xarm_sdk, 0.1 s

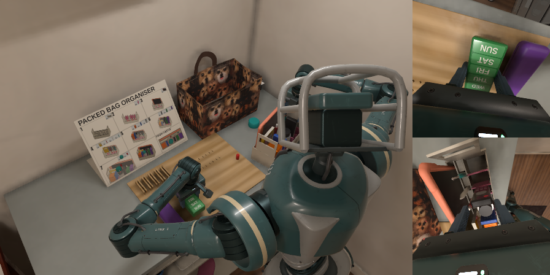R 428 -394 185, 3 1 -100, -96 -29 -3, 57. L 392 149 53, 7 0 -100, -8 100 -1, 55. Base. Camera -213 490 1102, 58 -40 -72, -56 -83 1
right.set_servo_cartesian([428.2, -394.4, 185.5, -178.4, 0.2, -73.1])
right.set_gripper_position(443)
left.set_servo_cartesian([391.5, 149.3, 53.2, -179.5, 3.7, -175.5])
left.set_gripper_position(426)
base.move(0.0, 0.0, 0.0)

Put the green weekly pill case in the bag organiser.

right.set_servo_cartesian([432.5, -379.1, 208.5, -178.7, -0.2, -78.6])
left.set_servo_cartesian([412.4, 116.8, 83.7, -177.2, 16.5, -177.6])
left.set_gripper_position(350)
base.move(-0.1, -0.1, 0.0)
